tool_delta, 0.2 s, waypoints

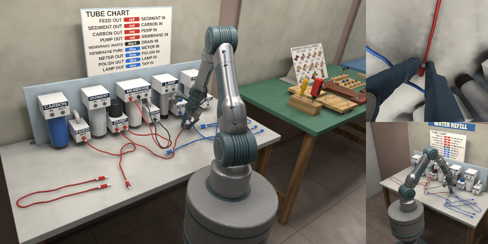R 48 776 1358, -24 93 28, -87 -33 37, 17. Base. Camera 796, 3 49 87, 100 -6 0

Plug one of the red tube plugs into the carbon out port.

R495497508500500500500
